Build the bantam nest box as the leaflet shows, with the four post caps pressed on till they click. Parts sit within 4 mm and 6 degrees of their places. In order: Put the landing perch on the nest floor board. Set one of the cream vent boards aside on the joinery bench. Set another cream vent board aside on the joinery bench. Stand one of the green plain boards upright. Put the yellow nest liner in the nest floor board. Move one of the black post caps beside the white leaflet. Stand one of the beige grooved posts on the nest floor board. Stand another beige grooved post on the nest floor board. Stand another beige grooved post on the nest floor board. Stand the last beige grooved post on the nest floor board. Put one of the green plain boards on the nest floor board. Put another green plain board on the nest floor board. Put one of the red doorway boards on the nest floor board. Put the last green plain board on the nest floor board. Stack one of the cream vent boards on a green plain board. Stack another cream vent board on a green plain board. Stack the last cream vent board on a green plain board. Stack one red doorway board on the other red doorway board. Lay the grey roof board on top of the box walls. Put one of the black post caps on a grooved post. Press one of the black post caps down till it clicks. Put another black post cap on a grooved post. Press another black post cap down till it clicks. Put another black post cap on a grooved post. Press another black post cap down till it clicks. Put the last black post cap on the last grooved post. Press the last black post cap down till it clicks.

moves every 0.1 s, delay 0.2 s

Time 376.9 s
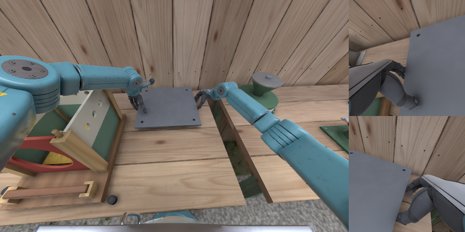C547 R538620385454589497504506600061t511511624i522589626m506585625e584572293 L456616368524595480569469435067t515494624i524411625m507412625e427534303 E500548

R486474497t506496500i502497500m500503500e505492502 L500477499
R483466495501500501500t506496501i502498500e507489503 L497467499501503499500i502511500
R481458494i502499500m500502500 L495460498501504499500
R480454493501500501500t506496501i502500500 L494455498
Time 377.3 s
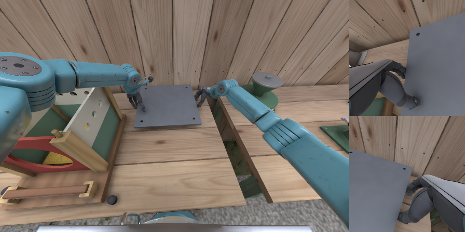C547 R536615384454589497504506600057t509513624i522587625m506584625e585571294 L454612368524595480569469435066t515494624i524413625m507412625e425532302 E500548

R479451494 L493453497
R479450493501500501500e498491504 L492452497501504498500i502510501e487474490
R479450493m500501500e496481509 L492452497
R479450493500500501500e496476510 L492452497501504499500
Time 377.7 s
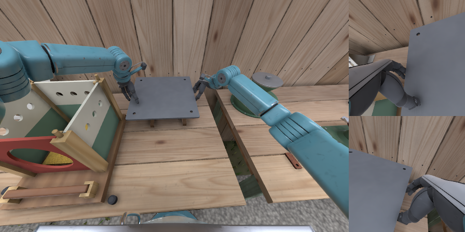C547 R531599382454589499506505600060t509511624i521586625m506586625e587566295 L449596368524595480568469434066t515494624i524414625m507412625e419523299 E500548

R479449493500500500500 L493451498501504499500
R479451492501500500500t506496500 L492452498
R478449492501500501500 L492452498501504499500i501510500
R479450492501500501500 L492452497
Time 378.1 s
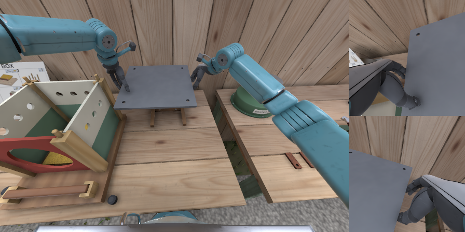C547 R526579380454589499508505600060t509511624i521586625m506587625e586558299 L444577367524595480567469432066t515494624i524413626m507412625e414513295 E500548

R480452492 L493454497501504499500i502510499
R481457493501500501500 L494459497e500484492
R484465494 L496466498e502487494
R486473494 L499473498501504499500i502510500e502490496
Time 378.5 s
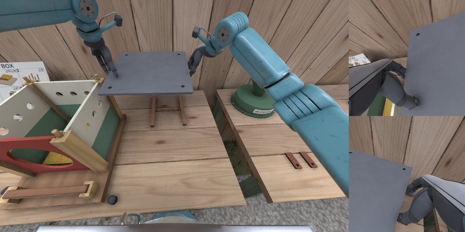C547 R520560378455589501509504599061t509511624i521586625m506587625e582549302 L438558366524595480566470431066t515494624i523413626m507412625e412507291 E500548

R489482496500499500500 L502483499e502494498
L504491499
hold
hold
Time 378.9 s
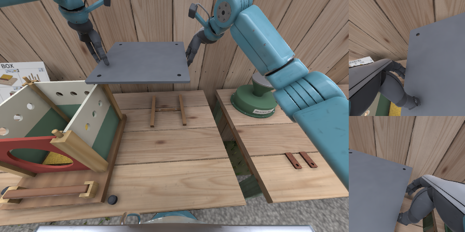C547 R517550377455589502510504599061t509511624i521586625m506587625e579542303 L435548365524595480565469430066t515494624i523413625m507412625e412503289 E500548

R494497497
Li503510500 B500501500
B497505501
B491512502
B484521503
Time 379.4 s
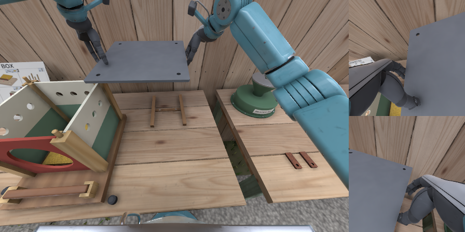C547 R517549377455589501510504599061t509511624i521586625m506587625e579542304 L434547365524595480565469430066t515494624i524413625m507412625e412503289 E500548

B478530504
B473537505
Li502510501 B469543506
B465548507
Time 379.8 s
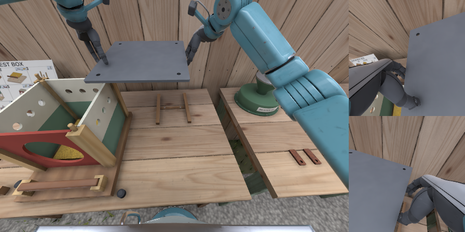C547 R517549377455589501510504599061t509511624i521586625m506587625e578542303 L434547365523595480565469430066t515494624i524413625m507412625e412503289 E500548

B463552508
Li502512500 B461553508
B461554508
B462553507
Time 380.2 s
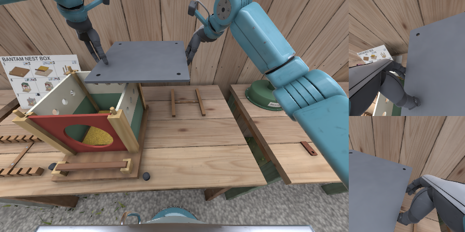C547 R517549377455589501510504599061t509511624i521586625m506587625e579542303 L434547365524595480565469430067t515494624i524412626m507412625e412503289 E500548

B464550507
B467545507
B470540506
B475534505
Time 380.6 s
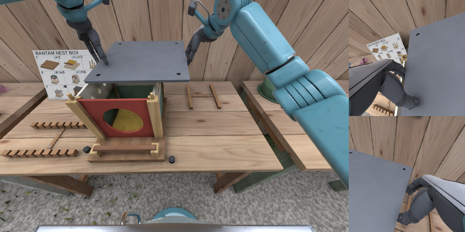C547 R517549377455589501510504599061t509511624i521586625m506587625e579542304 L434547365524595480565469430066t515494624i524412626m507412625e412503289 E500548

B481527504
B487519503
Li502512499 B493510501
hold
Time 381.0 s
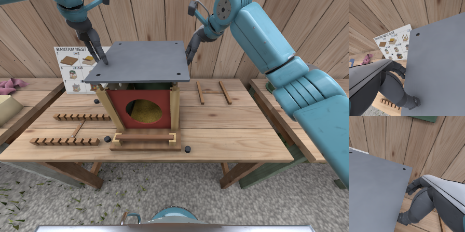C547 R517549377455589502510504599061t509511624i521586625m506587625e579542304 L434547365524595480565469430066t515494624i524412626m507412625e413503289 E500548

hold
hold
Li502510500
hold
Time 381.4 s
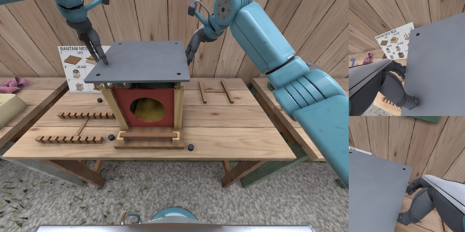C547 R517549377455589501510504599061t509511624i521586625m506587625e579542303 L434547365524595480565469430066t515494624i524414625m507412625e412503289 E500548

Li502509500
hold
hold
hold
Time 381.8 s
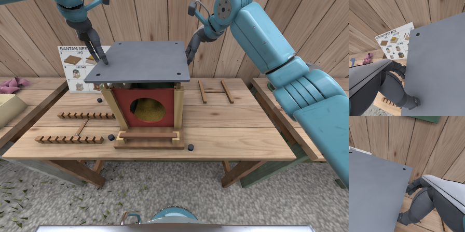C547 R517549377455589501510504599061t509511624i521586625m506587625e579542304 L434547365524595480565469430066t515494624i524414625m507412625e412503289 E500548

R495499498499500501500 L508498501499503499500i502509501
R497501498498500501500 L510500503498504499500
R498505498497500501500 L511504504497504499500
R497509497498500501500 L510508503
R496510497 L508509501499503499500
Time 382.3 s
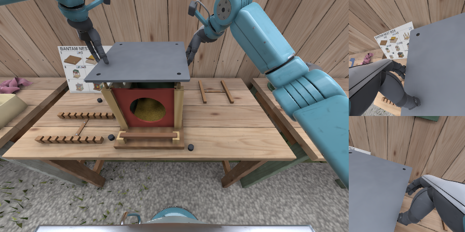C547 R517550377455589500511506599061t509511624i521586625m506587625e579542304 L435548366524595478564468430067t515494624i524411626m507412625e414503290 E500548

R494508498500499501500 L507508500
R494504498 L507504500i502512500
hold
hold
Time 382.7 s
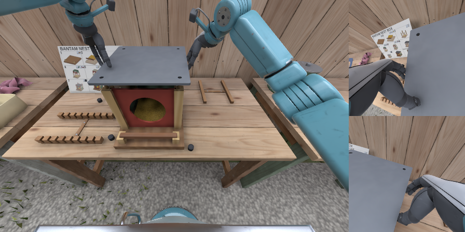C547 R518554376454589499512508599061t509511624i521586625m506587625e580544303 L436552366524594475564466431067t515494624i524412626m507412625e415505292 E500548

hold
R493501499 L506502501
R492504499 L506505502i502512499
R492505499 L506505502
R493502498 L506503501501504499500
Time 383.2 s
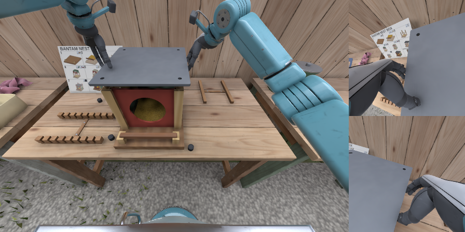C547 R518555376454589498512508599061t509511624i521586625m506587625e580545303 L436553367524594476564466431066t515494624i524412626m507412625e415506292 E500548

R493501498 L507502500
R493501498 L507501499
R493502498 L507502499
R493501498 L507502500i503510500
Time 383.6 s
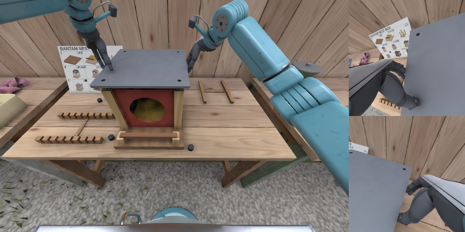C547 R518558377454589498512508599061t509511624i521586625m506587625e580546303 L436555367523594475563466430066t515494624i524414625m507412625e415507293 E500548

R493500498
L507499499i503510501
R493498497 L507498499
hold
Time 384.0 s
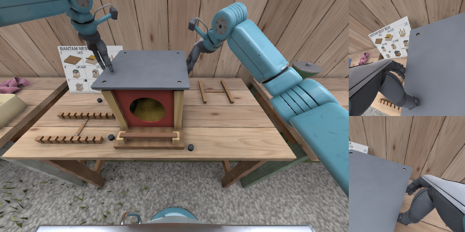C547 R518559377454589498512508599061t509511624i521586625m506587625e580547303 L436556367523594475563466430066t515494624i524413625m507412625e415508293 E500548

hold
R493503498 L507504500
R493509498 L507509500i502512500
R493511498 L507510499
